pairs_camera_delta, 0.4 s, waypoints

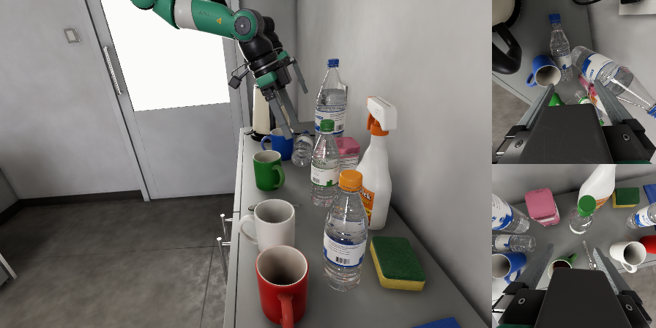R 110 -90 626, 44 85 30, -32 46 -83, 80. L 151 -222 848, 40 91 4, 83 -35 -44, 80. Base. Camera 414, -10 -88 -46

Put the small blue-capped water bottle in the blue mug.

L: position x=+50 y=+61 z=+39 rotation rx=-5.5 ry=-1.0 rz=+11.7 | base forward=+0 left=+0 turn_left=+0.0
